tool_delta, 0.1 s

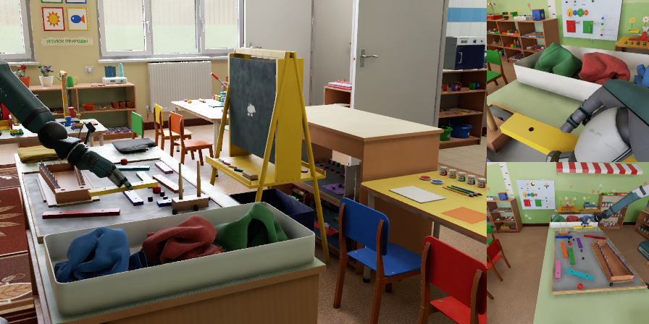R -328 427 1420, 56 73 40, 58 0 -81, 14, tips 15 27 124, 16 66 125, 7 45 63. Base. Camera 534, 0 25 97, 100 0 0

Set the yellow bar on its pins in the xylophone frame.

R506500494500500500487t502518495i502482495m500500500 B500500500
